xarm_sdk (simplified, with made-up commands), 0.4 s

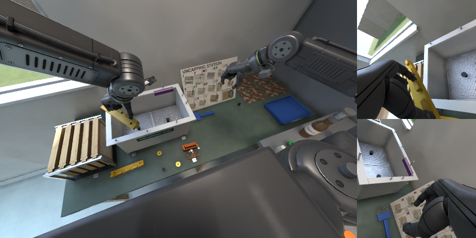R 424 -358 367, 0 0 -100, 82 58 0, 21, tips 13 16 105, 13 63 105, 5 36 62, -8 34 55, -18 33 50. L 421 78 368, -15 13 -98, -80 -60 4, 40, tips 13 -4 104, 13 -76 105, 5 -38 53, -9 -35 47, -18 -35 42. Base. Head -19 57. Camera 119 -25 715, 51 -18 -84, -33 -94 0
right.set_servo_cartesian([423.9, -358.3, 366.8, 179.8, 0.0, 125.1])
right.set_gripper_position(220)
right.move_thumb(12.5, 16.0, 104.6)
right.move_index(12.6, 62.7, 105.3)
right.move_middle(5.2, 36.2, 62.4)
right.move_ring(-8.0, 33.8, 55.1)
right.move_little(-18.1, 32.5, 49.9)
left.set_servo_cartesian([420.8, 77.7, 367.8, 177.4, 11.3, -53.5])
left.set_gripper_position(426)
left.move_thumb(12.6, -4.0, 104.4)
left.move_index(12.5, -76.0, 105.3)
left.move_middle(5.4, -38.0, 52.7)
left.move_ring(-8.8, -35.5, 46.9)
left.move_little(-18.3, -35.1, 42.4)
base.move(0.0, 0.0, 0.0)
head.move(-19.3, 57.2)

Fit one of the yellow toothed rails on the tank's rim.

right.set_servo_cartesian([423.6, -358.5, 366.7, 179.8, 0.0, 125.1])
right.move_thumb(12.7, 15.6, 104.5)
right.move_index(12.6, 63.2, 105.3)
right.move_middle(5.2, 36.4, 61.8)
right.move_ring(-8.1, 33.8, 55.2)
right.move_little(-18.0, 32.5, 49.9)
left.set_servo_cartesian([421.6, 76.1, 336.5, 178.3, 12.4, -34.4])
left.set_gripper_position(265)
left.move_thumb(12.9, -18.2, 104.5)
left.move_index(13.5, -62.2, 105.4)
left.move_middle(5.4, -38.0, 52.6)
left.move_ring(-9.0, -35.7, 46.8)
left.move_little(-17.9, -35.1, 42.3)
base.move(0.1, -0.2, 0.0)
